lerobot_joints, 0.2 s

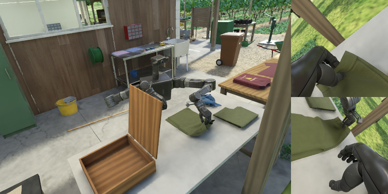R joints 113 50 -69 125 100 -76 26, 386 -94 233, 1 0 -100, 59 81 0, 65, tips 15 7 124, 21 87 125, 4 87 125, -13 87 122, -28 89 109. L joints 107 43 -92 104 54 -83 80, 598 200 119, 10 3 -99, -95 -29 -11, 1, tips 15 -35 125, 19 -53 126, 4 -50 126, -12 -47 122, -27 -49 110. Torso joints 186. Base. Camera 1541 -492 982, -86 21 -47, 29 95 -9
{"right_j1.pos": 112.7, "right_j2.pos": 50.2, "right_j3.pos": -68.9, "right_j4.pos": 124.8, "right_j5.pos": 99.8, "right_j6.pos": -76.4, "right_j7.pos": 26.0, "right_grip.pos": 67, "right_thumb_x.pos": 14.7, "right_thumb_y.pos": 7.2, "right_thumb_z.pos": 124.0, "right_index_x.pos": 21.0, "right_index_y.pos": 86.8, "right_index_z.pos": 125.3, "right_middle_x.pos": 4.4, "right_middle_y.pos": 87.0, "right_middle_z.pos": 125.5, "right_ring_x.pos": -12.9, "right_ring_y.pos": 87.5, "right_ring_z.pos": 121.9, "right_little_x.pos": -27.8, "right_little_y.pos": 89.3, "right_little_z.pos": 109.2, "left_j1.pos": 106.7, "left_j2.pos": 42.9, "left_j3.pos": -91.9, "left_j4.pos": 103.5, "left_j5.pos": 53.9, "left_j6.pos": -82.9, "left_j7.pos": 79.6, "left_grip.pos": 1, "left_thumb_x.pos": 14.7, "left_thumb_y.pos": -35.1, "left_thumb_z.pos": 124.6, "left_index_x.pos": 18.6, "left_index_y.pos": -52.8, "left_index_z.pos": 126.1, "left_middle_x.pos": 4.4, "left_middle_y.pos": -50.2, "left_middle_z.pos": 126.1, "left_ring_x.pos": -12.5, "left_ring_y.pos": -47.2, "left_ring_z.pos": 122.0, "left_little_x.pos": -27.2, "left_little_y.pos": -48.8, "left_little_z.pos": 109.6, "t1.pos": 186.1, "forward.pos": 0.0, "left.pos": 0.0, "turn_left.pos": 0.0}

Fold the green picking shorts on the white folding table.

{"right_j1.pos": 112.6, "right_j2.pos": 50.2, "right_j3.pos": -68.9, "right_j4.pos": 124.8, "right_j5.pos": 99.8, "right_j6.pos": -76.3, "right_j7.pos": 26.0, "right_grip.pos": 67, "right_thumb_x.pos": 14.7, "right_thumb_y.pos": 7.2, "right_thumb_z.pos": 124.0, "right_index_x.pos": 20.9, "right_index_y.pos": 86.3, "right_index_z.pos": 125.2, "right_middle_x.pos": 4.4, "right_middle_y.pos": 87.1, "right_middle_z.pos": 125.5, "right_ring_x.pos": -12.9, "right_ring_y.pos": 87.6, "right_ring_z.pos": 121.9, "right_little_x.pos": -27.6, "right_little_y.pos": 88.9, "right_little_z.pos": 109.4, "left_j1.pos": 107.8, "left_j2.pos": 43.5, "left_j3.pos": -91.7, "left_j4.pos": 108.1, "left_j5.pos": 51.9, "left_j6.pos": -85.6, "left_j7.pos": 82.4, "left_grip.pos": 0, "left_thumb_x.pos": 18.9, "left_thumb_y.pos": -67.2, "left_thumb_z.pos": 109.9, "left_index_x.pos": 19.7, "left_index_y.pos": -33.6, "left_index_z.pos": 117.7, "left_middle_x.pos": 4.8, "left_middle_y.pos": -40.2, "left_middle_z.pos": 120.8, "left_ring_x.pos": -12.4, "left_ring_y.pos": -47.6, "left_ring_z.pos": 121.8, "left_little_x.pos": -27.1, "left_little_y.pos": -48.7, "left_little_z.pos": 109.6, "t1.pos": 186.1, "forward.pos": 0.0, "left.pos": 0.1, "turn_left.pos": 0.0}
